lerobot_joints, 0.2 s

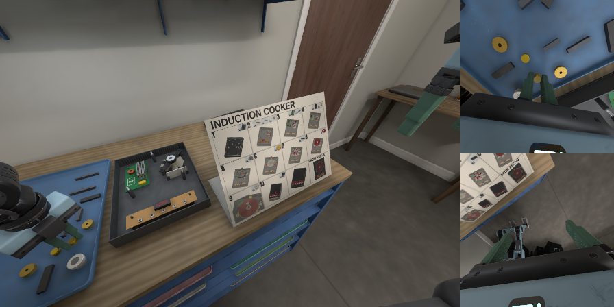R joints 25 128 18 103 130 -93 21, 402 -420 1155, 0 0 -100, 0 -100 0, 110. L joints 112 76 -86 125 -93 89 -68, 402 359 893, 0 1 -100, 89 -45 0, 15. Torso joints 388. Base. Camera 205 -11 1300, 75 -10 -65, -13 -99 0
{"right_j1.pos": 25.1, "right_j2.pos": 128.1, "right_j3.pos": 17.7, "right_j4.pos": 102.8, "right_j5.pos": 130.0, "right_j6.pos": -92.5, "right_j7.pos": 21.0, "right_grip.pos": 100, "left_j1.pos": 111.6, "left_j2.pos": 76.0, "left_j3.pos": -86.0, "left_j4.pos": 124.7, "left_j5.pos": -93.2, "left_j6.pos": 89.2, "left_j7.pos": -67.8, "left_grip.pos": 14, "t1.pos": 388.4, "forward.pos": 0.0, "left.pos": 0.0, "turn_left.pos": 0.0}

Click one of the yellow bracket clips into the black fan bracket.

{"right_j1.pos": 24.9, "right_j2.pos": 128.1, "right_j3.pos": 17.7, "right_j4.pos": 102.8, "right_j5.pos": 129.9, "right_j6.pos": -92.4, "right_j7.pos": 21.0, "right_grip.pos": 100, "left_j1.pos": 115.9, "left_j2.pos": 74.5, "left_j3.pos": -83.6, "left_j4.pos": 123.8, "left_j5.pos": -88.5, "left_j6.pos": 94.3, "left_j7.pos": -67.2, "left_grip.pos": 0, "t1.pos": 389.1, "forward.pos": 0.0, "left.pos": 0.0, "turn_left.pos": 0.0}
